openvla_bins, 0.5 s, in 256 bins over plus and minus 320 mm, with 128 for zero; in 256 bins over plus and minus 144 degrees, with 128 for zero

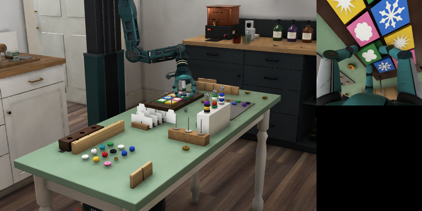R 146 -54 2183, 11 96 24, 7 -25 97, 61, tips 0 -40 152, 32 18 152, -34 20 152. Base. Camera 644, -2 -95 -30

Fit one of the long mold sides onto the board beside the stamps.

129 124 126 128 128 128 107 128 128 128 128 128 128 128 128 128 128 128 128
